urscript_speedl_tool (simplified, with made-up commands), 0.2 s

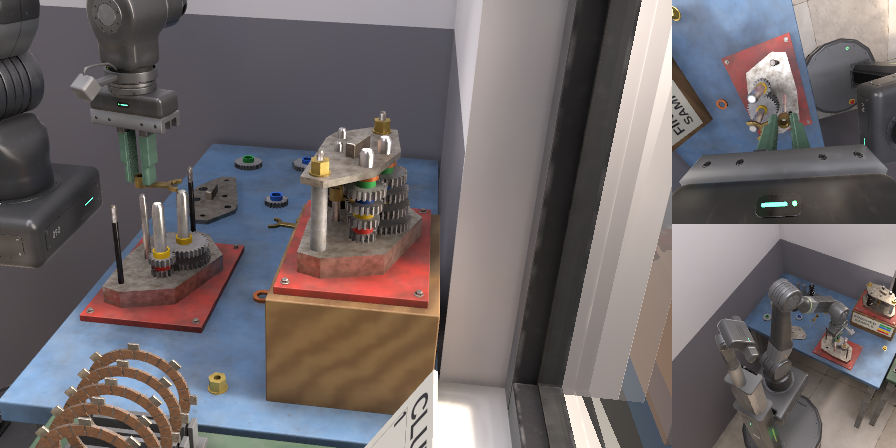R -261 397 964, 0 100 0, -94 0 35, 17. Base. Camera 566, 1 44 90, 100 -3 0

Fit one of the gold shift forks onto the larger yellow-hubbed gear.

speedl(in_tool([0.004, 0.003, 0.028, 0.00, 0.00, 0.00]), a=5)
rq_move(254)
set_base([0.000, 0.000, 0.00])
